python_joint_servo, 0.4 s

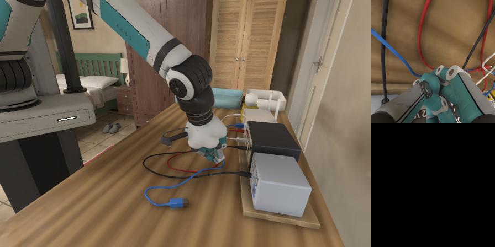R joints -36 40 89 30 45 -86, 527 446 873, -7 38 -92, -18 90 39, 25, tips 0 32 89, 5 1 143, -3 -12 124, 9 -13 107, -6 1 144. Torso joints 620. Base. Camera 833 140 1162, -75 52 -40, 57 82 1
arm.servo_j([-0.624, 0.701, 1.555, 0.526, 0.777, -1.502])
arm.gripper.move(0.025)
arm.move_thumb(0.000, 0.032, 0.089)
arm.move_index(0.005, 0.001, 0.143)
arm.move_middle(-0.003, -0.012, 0.124)
arm.move_ring(0.009, -0.013, 0.107)
arm.move_little(-0.006, 0.001, 0.144)
torso.move(0.620)
base.move(0.000, 0.000, 0.000)

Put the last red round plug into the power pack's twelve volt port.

arm.servo_j([-0.627, 0.706, 1.556, 0.531, 0.763, -1.484])
arm.gripper.move(0.031)
arm.move_thumb(0.000, 0.028, 0.100)
arm.move_index(-0.006, 0.002, 0.135)
arm.move_middle(-0.013, -0.018, 0.108)
arm.move_ring(0.013, -0.017, 0.093)
arm.move_little(0.004, 0.001, 0.138)
